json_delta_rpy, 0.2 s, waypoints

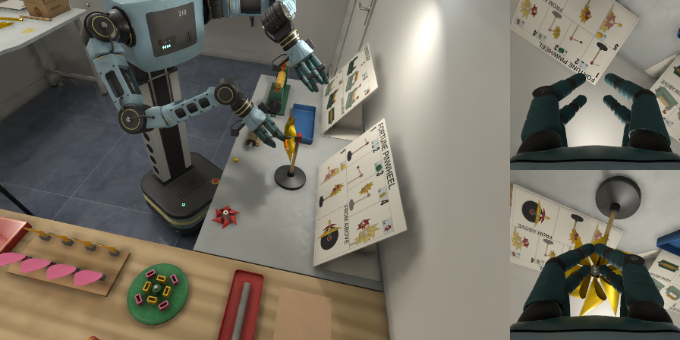R 619 -14 951, 67 34 -65, -65 69 -31, 0, tips 19 -8 130, 19 6 131, -19 13 132, -19 -14 131. L 651 119 1112, 72 15 -68, -60 62 -51, 25, tips 19 21 131, 19 -20 131, -19 -21 131, -19 21 131. Base. Camera 998 -602 1535, -42 54 -73, 75 66 6

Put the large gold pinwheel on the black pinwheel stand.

{"right": {"position": {"x": 0.0, "y": 0.1, "z": 0.1}, "grip": 0.03, "thumb": {"thumb_x": 0.0, "thumb_y": -5.0, "thumb_z": 0.0}, "index": {"index_x": 0.0, "index_y": 5.0, "index_z": 0.0}, "middle": {"middle_x": 0.0, "middle_y": 0.0, "middle_z": -1.0}, "ring": {"ring_x": 0.0, "ring_y": 0.0, "ring_z": -1.0}}, "left": {"position": {"x": 0.1, "y": 0.1, "z": -0.1}, "index": {"index_x": 0.0, "index_y": -0.1, "index_z": 0.0}, "middle": {"middle_x": 0.0, "middle_y": -0.4, "middle_z": -0.1}, "ring": {"ring_x": 0.0, "ring_y": 0.1, "ring_z": -0.1}}, "base": {"forward": 0.1, "left": 0.0, "turn_left": 0.0}}
